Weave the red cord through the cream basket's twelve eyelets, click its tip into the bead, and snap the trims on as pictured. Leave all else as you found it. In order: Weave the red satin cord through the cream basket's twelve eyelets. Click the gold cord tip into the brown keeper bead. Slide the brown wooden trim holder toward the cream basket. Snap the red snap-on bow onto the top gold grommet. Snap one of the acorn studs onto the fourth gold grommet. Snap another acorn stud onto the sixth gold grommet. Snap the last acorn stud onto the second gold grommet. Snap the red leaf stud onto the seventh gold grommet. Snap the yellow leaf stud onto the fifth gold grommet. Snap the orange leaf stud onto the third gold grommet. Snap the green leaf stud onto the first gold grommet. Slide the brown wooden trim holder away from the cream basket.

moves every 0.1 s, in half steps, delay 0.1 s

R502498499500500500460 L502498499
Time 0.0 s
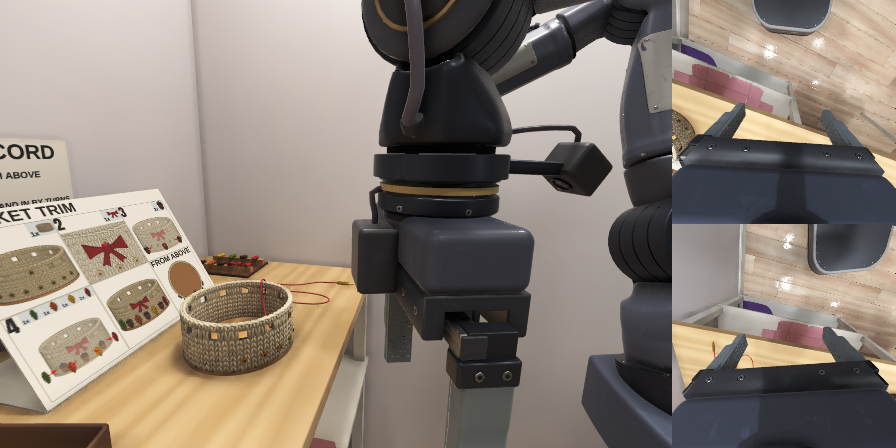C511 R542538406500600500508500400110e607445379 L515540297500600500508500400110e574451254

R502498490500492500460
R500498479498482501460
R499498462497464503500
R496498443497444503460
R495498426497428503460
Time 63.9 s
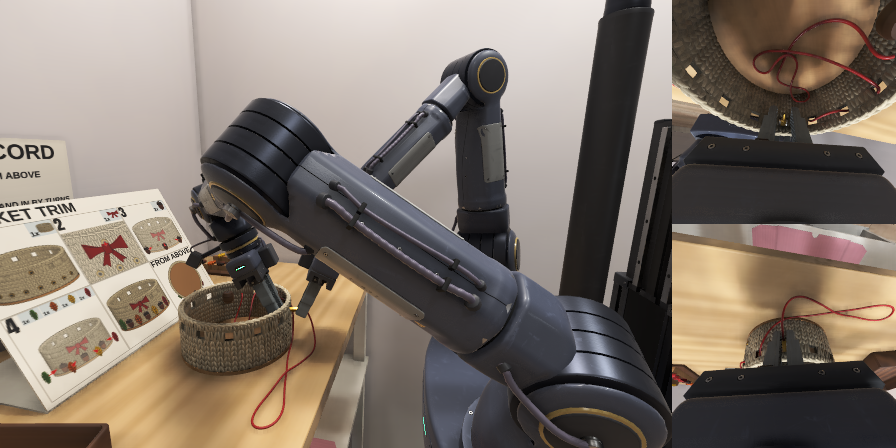C511 R484572395458591500501500400007e563466414 L474572395542591501499499600019e486502327

R494498500
hold
hold
hold
hold
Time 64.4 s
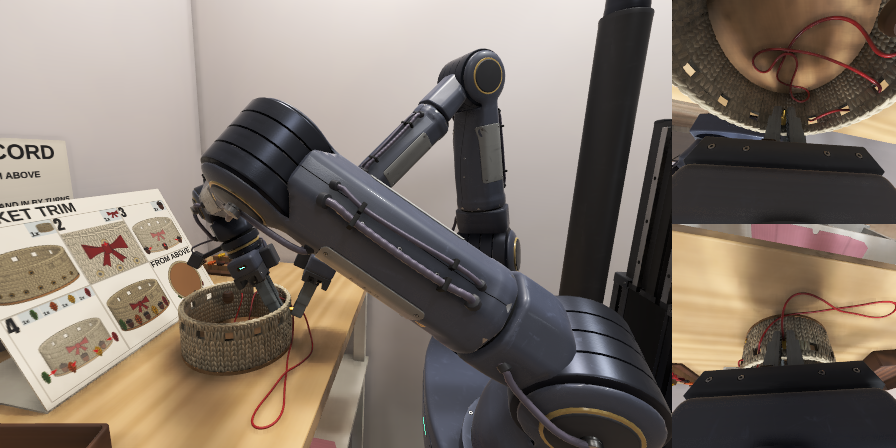C511 R483572395458591500501500400007e562466414 L475572395542591501499499600007e486502327

R503500500500500500510
hold
hold
L502498499
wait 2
R502494499 L500498500
R507480499 L492498499
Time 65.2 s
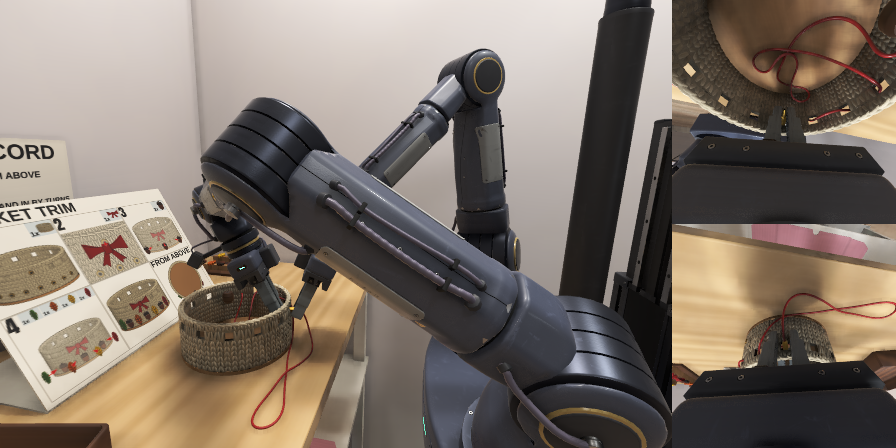C511 R483572395458591500501500400017e562466414 L475572395542591501499499600007e486502327

R513464500 L483500499
R516452500 L472500498
R513448500500498500500 L465500498
R493460498500488500500 L466498497498496501500
R472474498500476500504 L469498495498486501500
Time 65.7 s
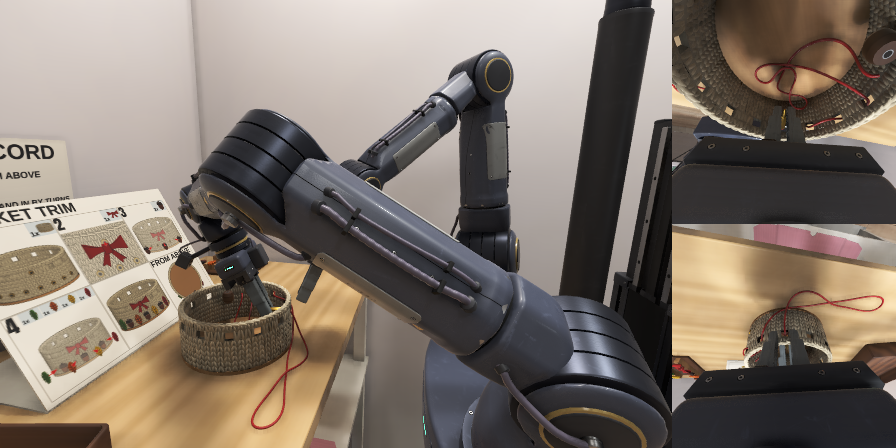C511 R485562395458591499503500400017e569465422 L468572395542591501498499600007e484505329

R452484499500462500500 L474494491500464500500
R442488499500448500500 L476488487500440500500
R440496501500432500500 L477484482500418500500
R444504502500420500500 L480482480500406500500
R450508506498412501500 L483482480500404500500
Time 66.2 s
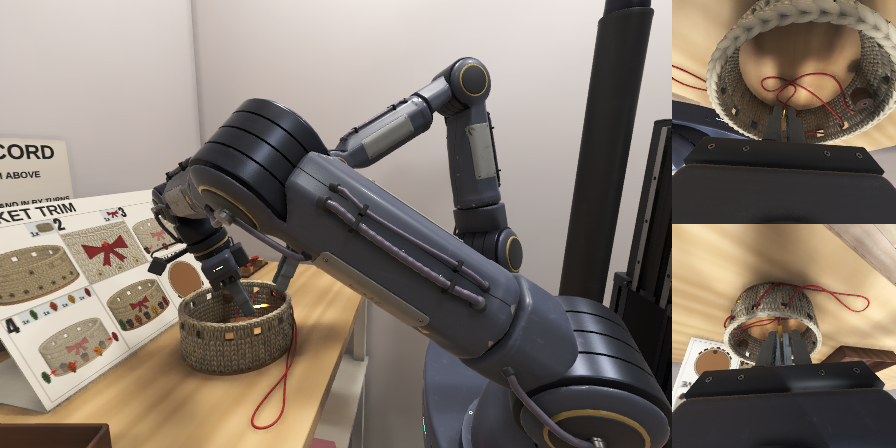C511 R471559395463591480547500412021e556468430 L461570392537591520451500587007e488499318

R454510508498410501500 L486482483501412502500
R462510508498422501500 L490486485501430502500
R474508506498442501500 L494490490502452499500
R488504505500468503500 L498494494502474499500
R497500503
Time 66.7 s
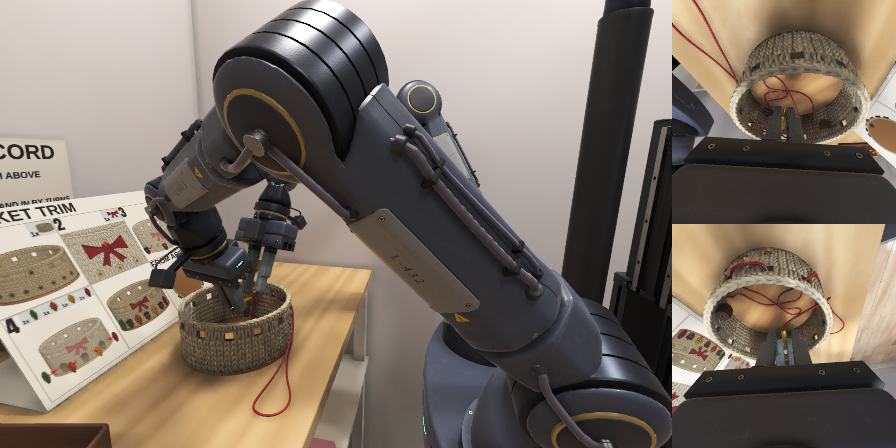C511 R461562397483591461591499459021e540476438 L457567388517590539409500540007e497489309

hold
R503498500500500500500
R501500502 L503500500
hold
hold
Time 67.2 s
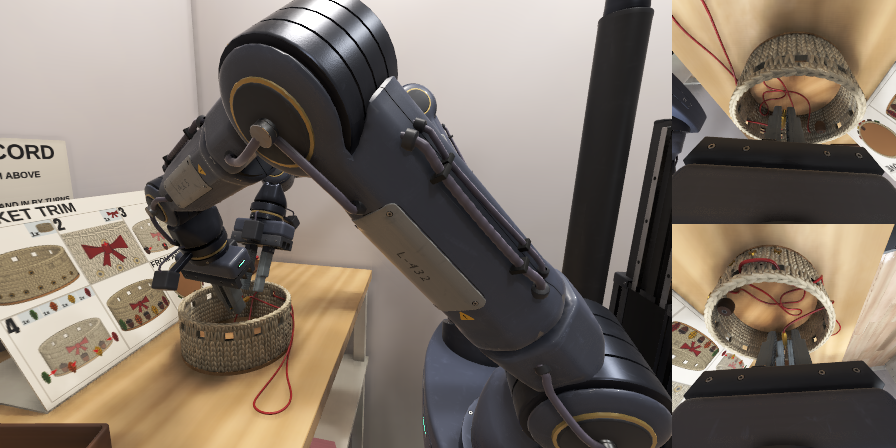C511 R461562397484590461592500461021e540476438 L457567388516590540408500539007e497489309

hold
R500504497
R500508494
R502516493
R502518493503500500500
R500516494
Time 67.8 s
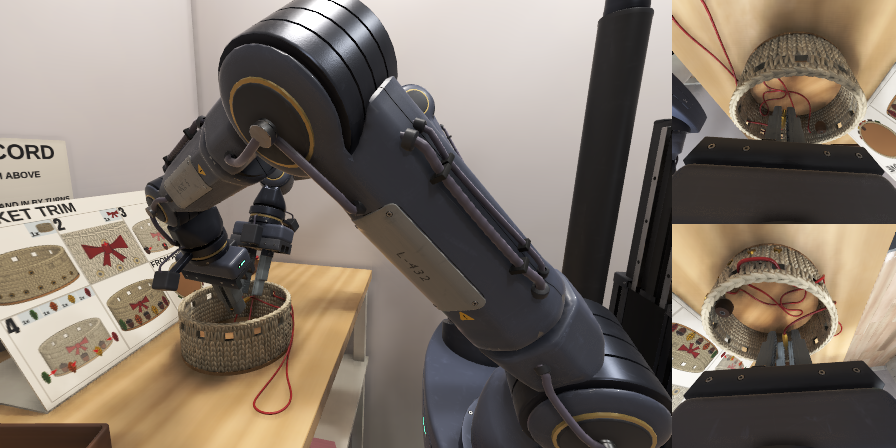C511 R461564396484591461592500461021e538477437 L457567388516590540408500539007e497489309

R500512494500500500479
R500506497
hold
hold
hold
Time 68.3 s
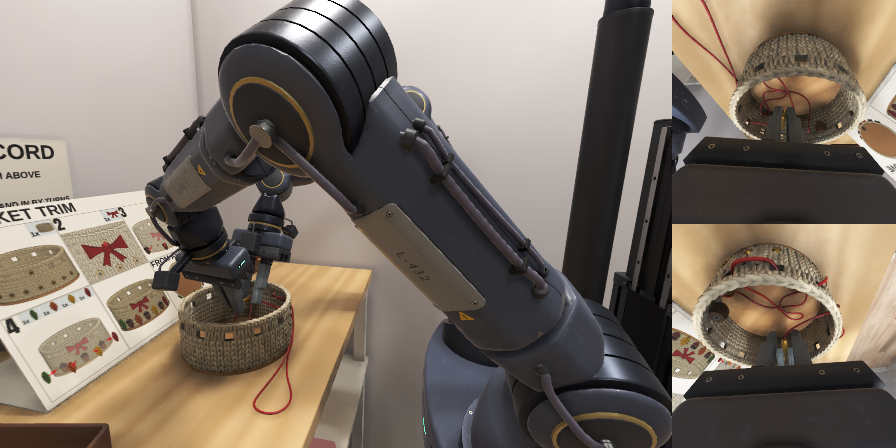C511 R460567395484591461592500461014e537478437 L457567388516590540408500539007e497489309

hold
L503498500500500500515
hold
hold
hold
hold
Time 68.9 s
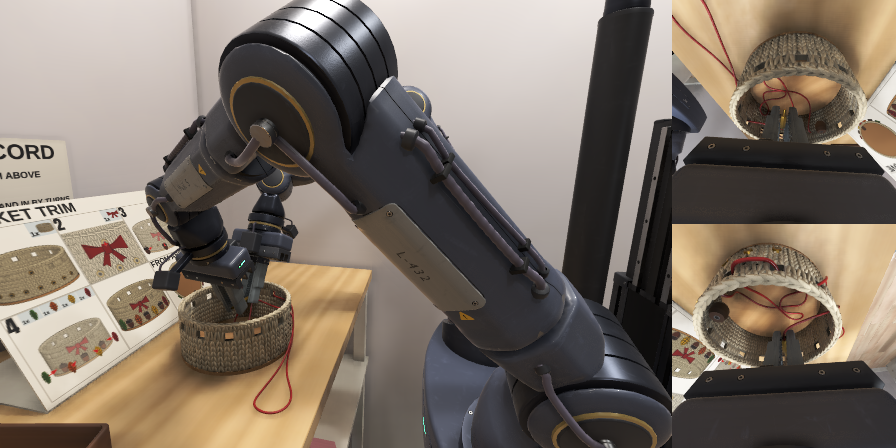C511 R460567395484591461592500461007e537478437 L457567388516590540408500539022e497489309

hold
L502496499
R503502500500494500500 L500484494498494501500
R504506502500488500500 L501470489500488500500
R504508502500482500500 L504470486500480500500
R503508500500474500500e482512500 L513480484500470500500
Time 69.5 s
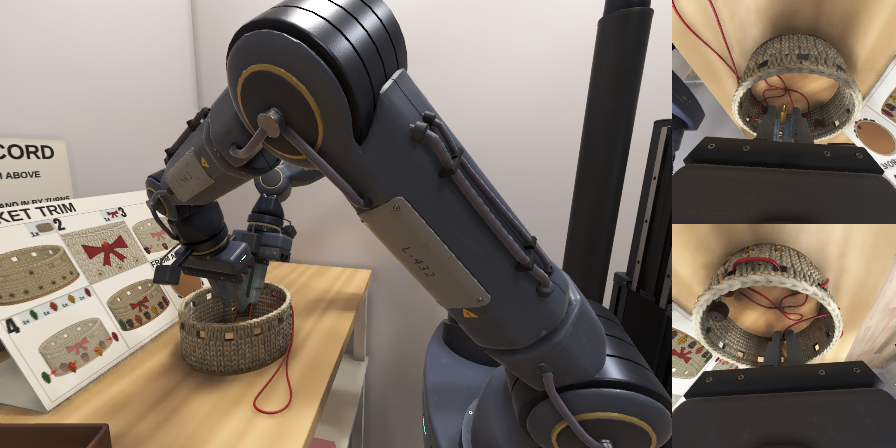C511 R461568395486591461594500467007e536479438 L457563386514590540406500533022e501486307

R503508497500462500500 L530488483500448500500
R505506496500452500500 L547494481500430500497
R505506496500442500500 L560496484500420500500
R503506495500438500500 L564498485500416500500
R504506492500436500500 L559498487500418500500
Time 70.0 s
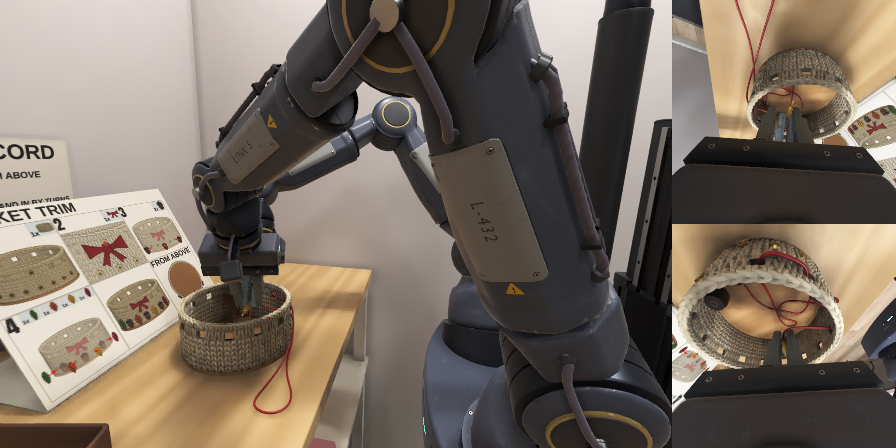C511 R461570395504591459600500508007e527485439 L468561382490590541403500477019e522473304

R504504492498436501500 L556498489499424498500
R503504495498434501500 L550498491500432497500
R505506493500428500500 L540502495500440500500
R504506492500426500500 L529510497500448500500
R504504492500434500500 L520528502500458500500
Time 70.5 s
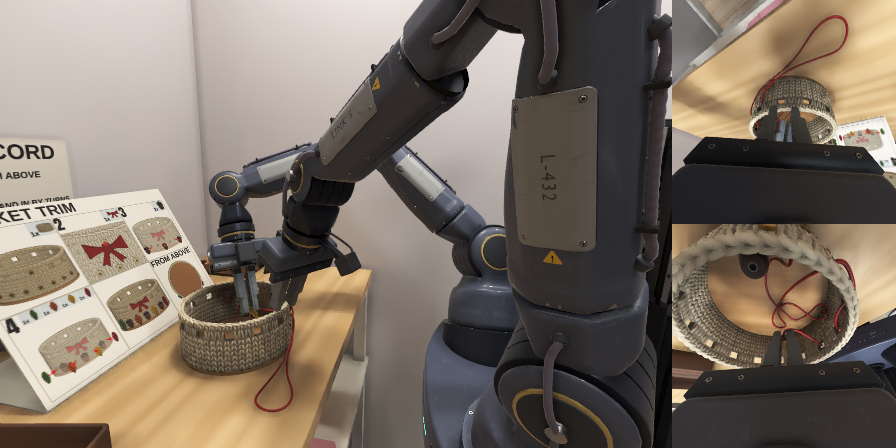C511 R462571393527591468576500565007e515496435 L480561380467590528434499424019e535468307

R502504493500446500500 L514542504500466500500
R503502495500462500500 L510540505500474500500
R503500497500474500500 L508532504502482499500
L506516500
R502498499500496500500 L503504500
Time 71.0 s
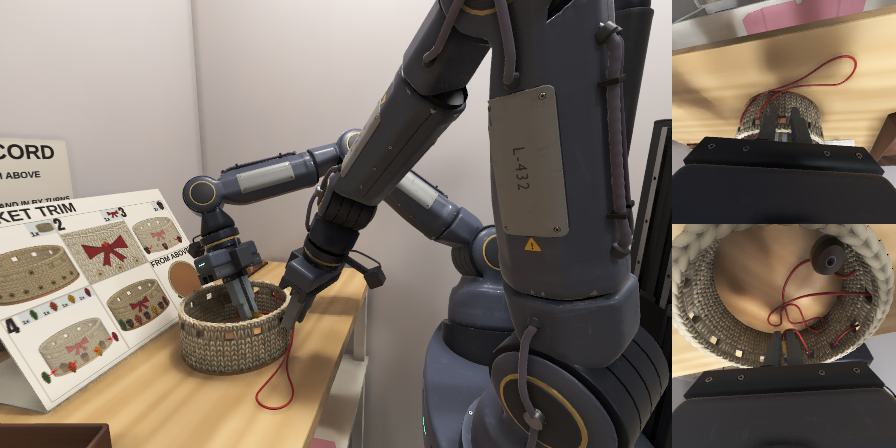C511 R462572391538591481545500589007e511500431 L483570381462590519455500411019e533468316

hold
hold
R507500496 L500500500
R515500493 L498500501
R522498489 L497502503
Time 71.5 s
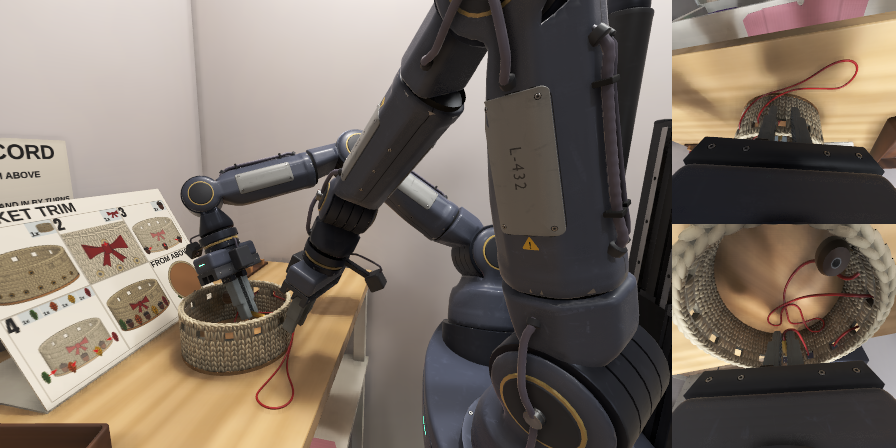C511 R463572391538591481544500590007e511500431 L483571381462590519455500411019e533468316

R524496488 L497502503
R525498487 L495502504
R528498487 L493502504
R528498487 L493502504
R528498487 L495502504
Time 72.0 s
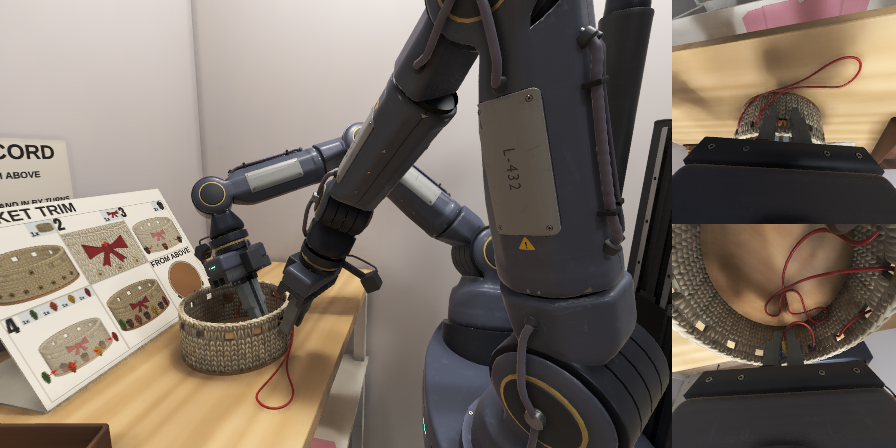C511 R469572388538591481544500590007e515495432 L481572382462591519455500411019e531468318

R521498490 L497502503
R515498493 L498500501500500500481
R507500496 L500500500
hold
hold
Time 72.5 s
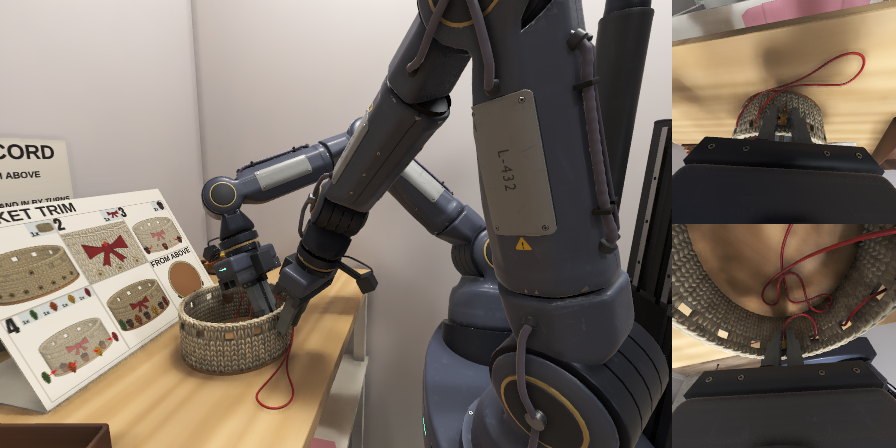C511 R473572386538591481544500590007e516494432 L480572382462591519455500411018e531468318

hold
hold
R503498500500500500510
hold
hold
hold
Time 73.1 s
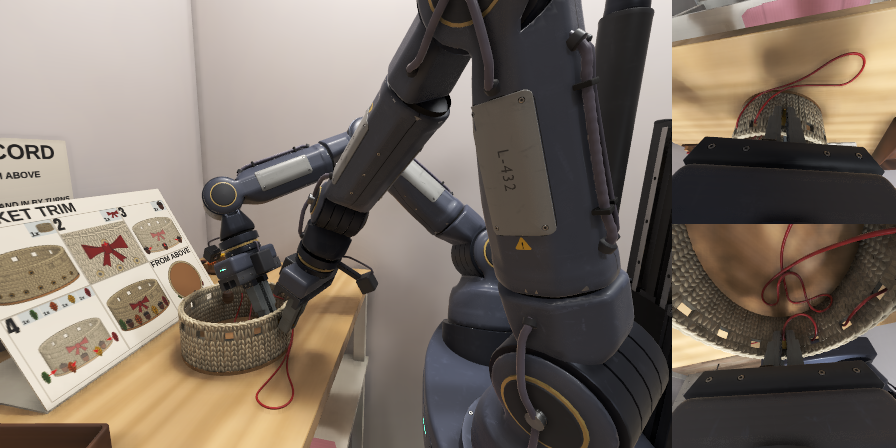C511 R473572386538591481545500589016e516494432 L480572382462591519455500411007e531468318

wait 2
R500496500 L503498500
R496478501 L512498495
R491460502 L523498491
R488450505 L532498486
R489452509501502502515 L535498483
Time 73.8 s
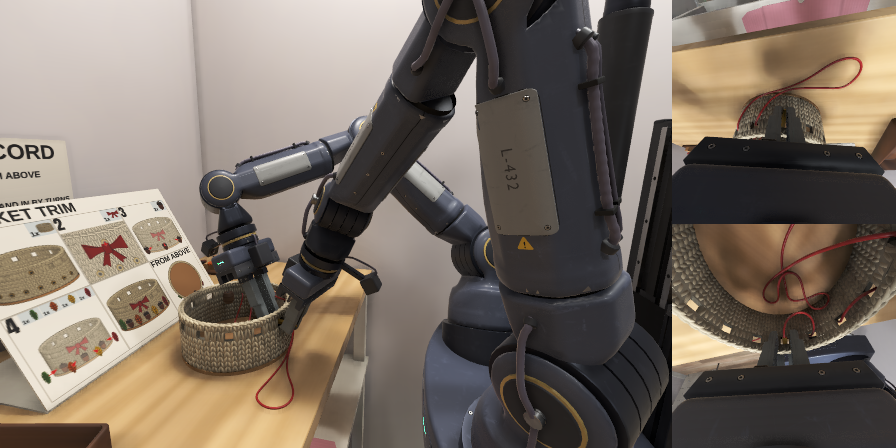C511 R471567386538591481544500590017e517493432 L483572381462591519455500411007e533468316

R499470517505514506500 L527500482
R508488528509528514500e543460514 L518500485500504500500
R518498540517546523500 L510498487500514500500
R525496545523560527500 L505496488500524500500
R527496545529568528500 L505496488498532501500
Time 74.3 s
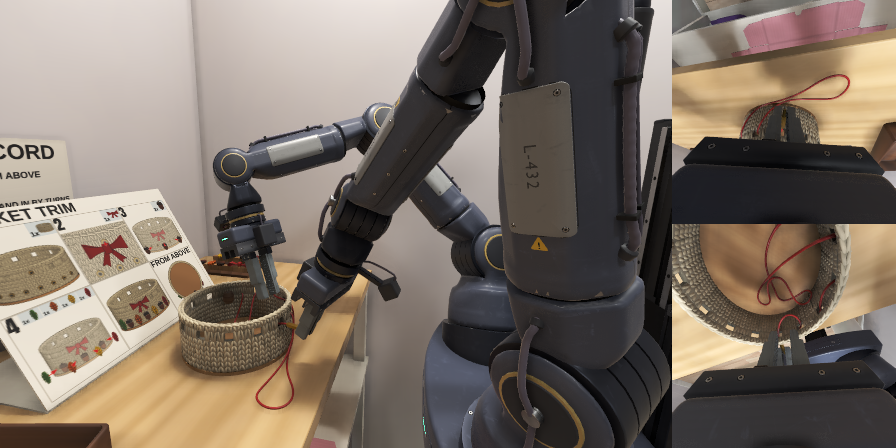C511 R472562393521596482566499575029e531481435 L488572377464590522449500414007e536467310

R526498546531566524500 L504496492500532500500
R521498537527554516500 L502496493500526500500
R513498525520538512500 L500496494500520500500
R508498512512520505500
L502500499500504500500
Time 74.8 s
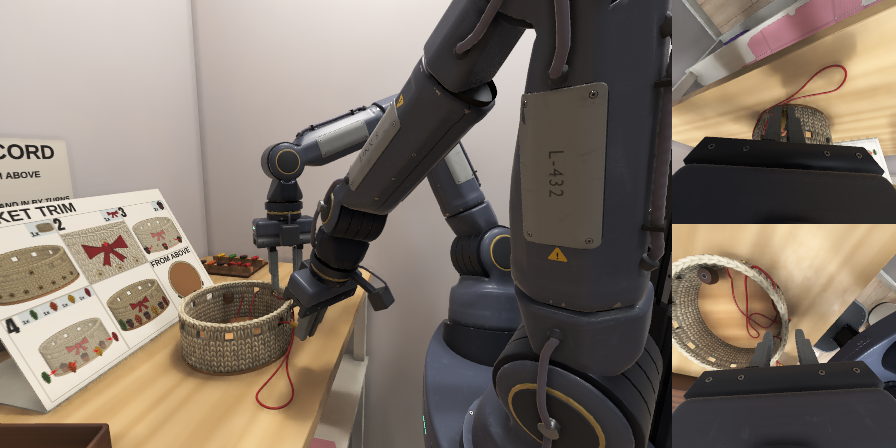C511 R477561403500600499593501536032e544473433 L488571375470591530430500428007e536468305

L501500502
hold
hold
hold
R503512500
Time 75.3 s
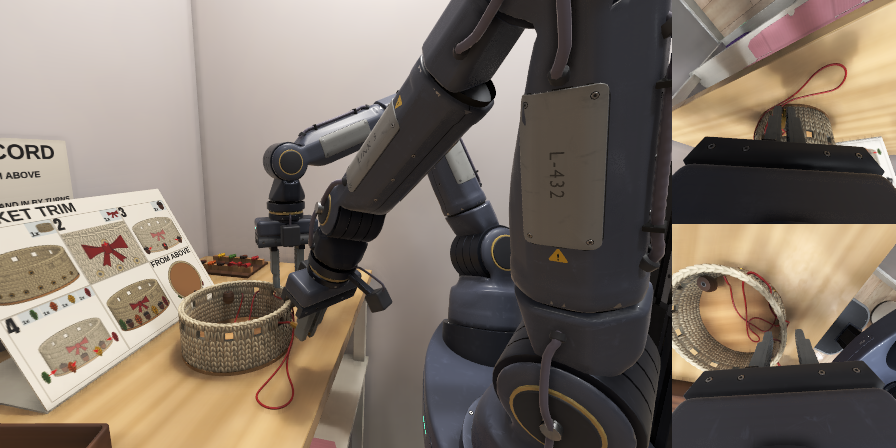C511 R477561403500600500594500535032e544473433 L488571375470591530430500429007e536468305

R503526500
R501532502
R501528502500500500468
R502516499
hold
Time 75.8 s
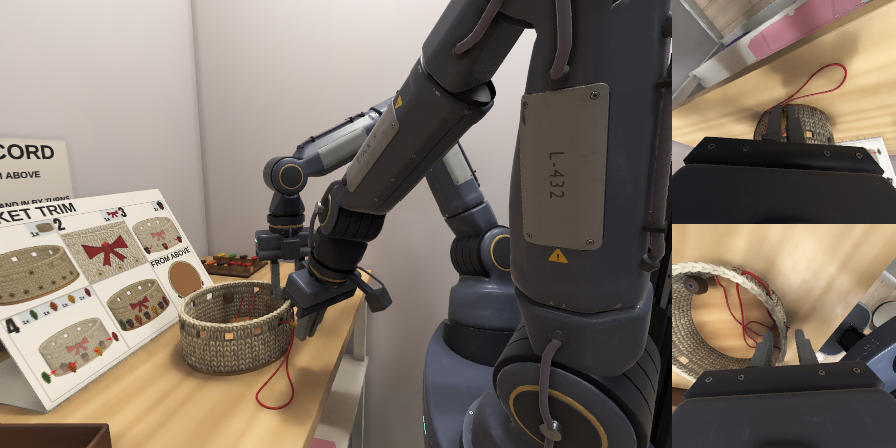C511 R477568403500600500594500535032e541474433 L488571375470591530430500429007e536468305

R503500500
hold
hold
hold
hold
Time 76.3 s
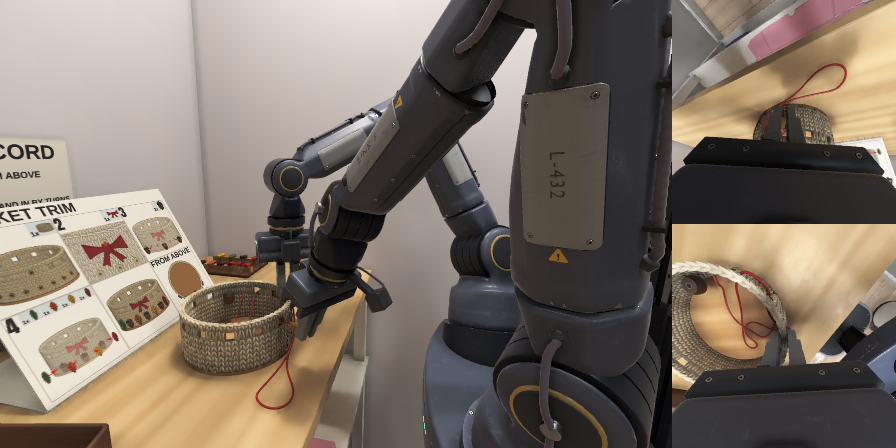C511 R478568403500600500594500535011e541474433 L488571375470591530430500429007e536468305

L503498497
L507494486495506497500
L510488471489514493500
L508476444479524491500
L505464420469532492500
L494456406467532499500
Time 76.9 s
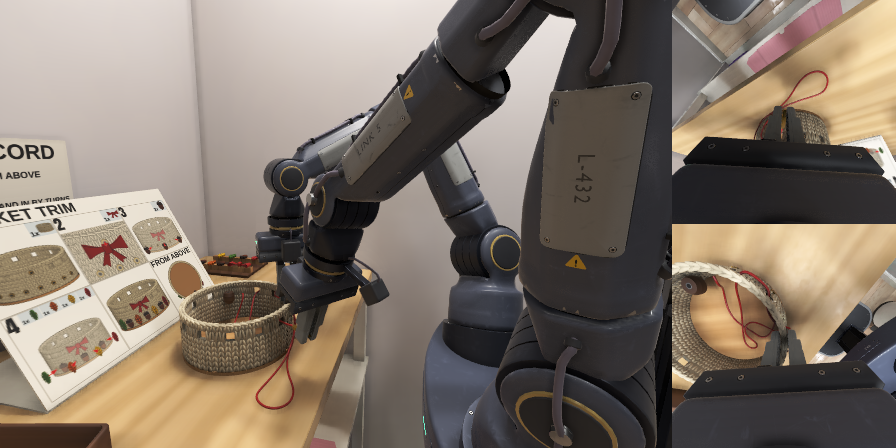C511 R478568403500600500594500535011e541474433 L489567364479595521419495441007e540468298

L477450399467530507500
L466442401469528516500
L465436406469524519500
L468428412471522519500
L470424418474518519500
